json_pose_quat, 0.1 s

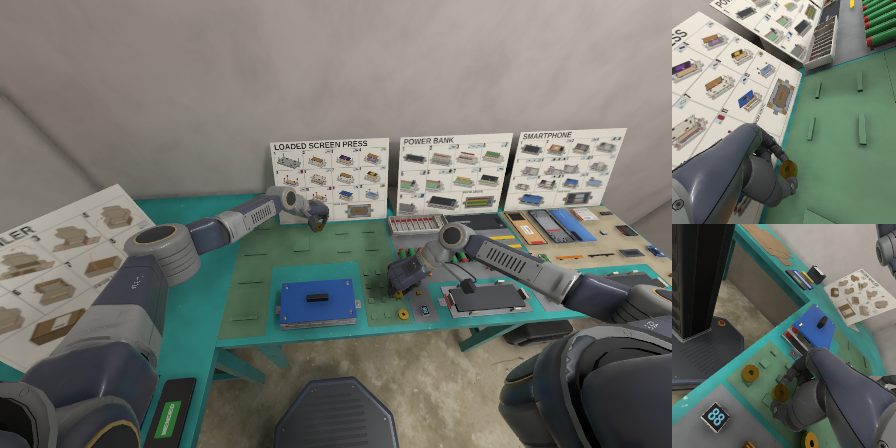R 371 -213 38, 0 1 -100, -21 98 1, 11, tips 15 27 124, 15 64 125, 7 44 65, -10 41 58, -21 41 52. L 651 8 33, 0 0 -100, -64 77 0, 12, tips 15 -27 124, 15 -64 125, 7 -44 64, -10 -41 57, -21 -40 52. Base. Camera 113 -9 667, 65 -5 -76, -8 -100 0
{"right": {"position": [0.371, -0.213, 0.038], "rotation": [0.000, -0.103, 0.995, 0.004], "gripper": 0.011, "thumb": [0.015, 0.027, 0.124], "index": [0.015, 0.064, 0.125], "middle": [0.007, 0.044, 0.065], "ring": [-0.010, 0.041, 0.058], "little": [-0.021, 0.041, 0.052]}, "left": {"position": [0.651, 0.008, 0.033], "rotation": [0.000, -0.341, 0.940, -0.002], "gripper": 0.012, "thumb": [0.015, -0.027, 0.124], "index": [0.015, -0.064, 0.125], "middle": [0.007, -0.044, 0.064], "ring": [-0.010, -0.041, 0.057], "little": [-0.021, -0.040, 0.052]}, "base": [0.000, 0.000, 0.000]}

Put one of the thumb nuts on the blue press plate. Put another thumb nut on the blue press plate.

{"right": {"position": [0.361, -0.186, 0.062], "rotation": [-0.001, -0.161, 0.987, 0.004], "gripper": 0.000, "thumb": [0.016, 0.038, 0.121], "index": [0.016, 0.055, 0.123], "middle": [0.006, 0.044, 0.064], "ring": [-0.010, 0.041, 0.056]}, "left": {"position": [0.617, 0.022, 0.052], "rotation": [0.000, -0.335, 0.942, -0.001], "gripper": 0.000, "thumb": [0.016, -0.038, 0.121], "index": [0.017, -0.053, 0.122], "middle": [0.007, -0.044, 0.063]}}
